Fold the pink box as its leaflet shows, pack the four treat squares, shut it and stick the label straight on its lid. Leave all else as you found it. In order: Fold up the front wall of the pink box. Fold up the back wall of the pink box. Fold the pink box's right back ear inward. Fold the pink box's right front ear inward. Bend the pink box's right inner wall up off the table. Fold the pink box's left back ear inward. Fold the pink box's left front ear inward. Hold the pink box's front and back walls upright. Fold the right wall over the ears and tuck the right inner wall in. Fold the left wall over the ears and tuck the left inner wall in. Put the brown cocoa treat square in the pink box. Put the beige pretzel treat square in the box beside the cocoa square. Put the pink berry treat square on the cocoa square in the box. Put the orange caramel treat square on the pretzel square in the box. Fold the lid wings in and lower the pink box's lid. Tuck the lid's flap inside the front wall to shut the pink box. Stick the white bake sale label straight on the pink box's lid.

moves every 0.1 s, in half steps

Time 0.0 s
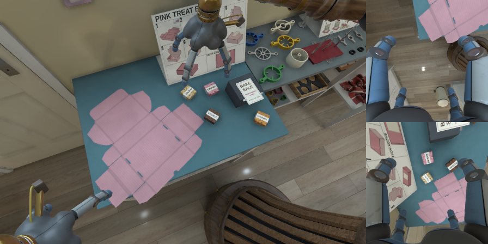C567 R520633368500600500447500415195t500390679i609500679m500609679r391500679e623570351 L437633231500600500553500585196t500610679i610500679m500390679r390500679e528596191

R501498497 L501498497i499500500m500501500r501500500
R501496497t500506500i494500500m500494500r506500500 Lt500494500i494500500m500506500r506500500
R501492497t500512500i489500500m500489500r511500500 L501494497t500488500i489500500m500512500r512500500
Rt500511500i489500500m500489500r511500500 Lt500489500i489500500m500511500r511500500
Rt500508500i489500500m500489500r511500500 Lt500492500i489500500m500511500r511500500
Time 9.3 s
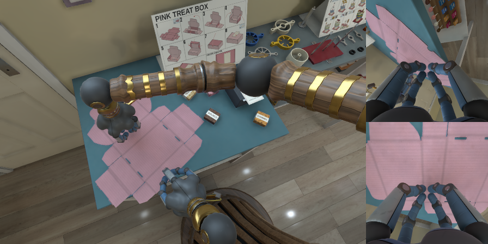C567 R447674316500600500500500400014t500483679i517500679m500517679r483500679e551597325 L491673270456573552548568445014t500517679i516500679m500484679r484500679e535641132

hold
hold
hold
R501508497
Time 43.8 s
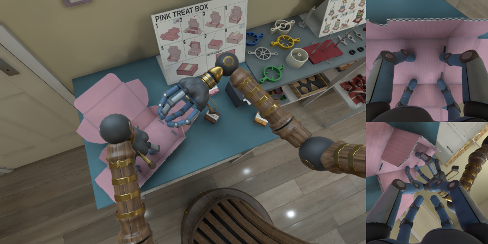C567 R488652319425533443474406480035t500473679i527500679m500528679r472500679e611642284 L458685295499600500505500400092t500556678i554501678m499444678r443500679e482636196

R487502484
R505500502498502501500
R528498528496504506500
R544498547494506507500t500498500i503500500m500502500r498500500
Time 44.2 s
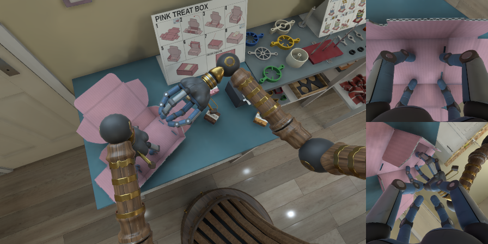C567 R491652322423531444475405482035t500473679i527500679m500528679r472500679e611642283 L458685295499600500505500400092t500556678i554501678m499444678r443500679e482636196

R544496554501510491500t500492500i508500500m500508500r492500500
R534492545511514472500t500487500i513500500m500513500r487500500
R521488533515516462500t500484500i516500500m500517500r483500500e520488531
R508488521515514460500t500483500i518500500m500518500r482500500
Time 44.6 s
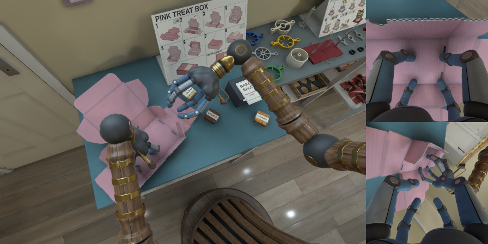C567 R498651331426550454455413479066t500457679i542500679m500542679r458500679e615641286 L458685295499600500505500400092t500556678i554501678m499444678r443500679e482636196

R495486508515514460500t500488500m500513500
R481482496515516460500i508500500
R475480490515516460500
R473482487515516462500
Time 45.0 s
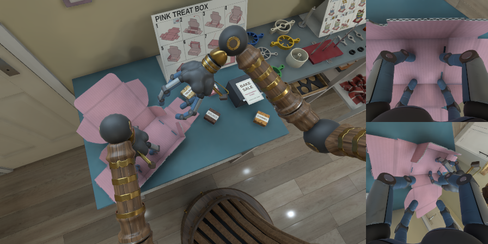C567 R495648332441574469428434478085t500448679i552500679m500552679r448500679e615636297 L458685295499600500505500400092t500556678i554501678m499444678r443500679e482636196

R477486490512512470500
R483490494508508477500
R492494497506504487500
hold
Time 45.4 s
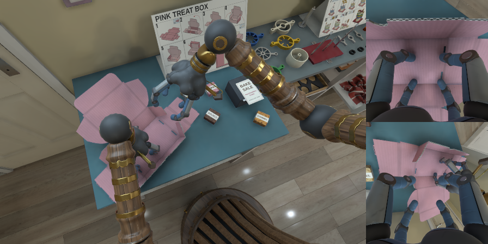C567 R492646331451584476418446479085t500447679i553500679m500552679r448500679e611631306 L458685295499600500505500400092t500556679i554502678m499444678r443500679e482636196

hold
hold
hold
hold
R499502498
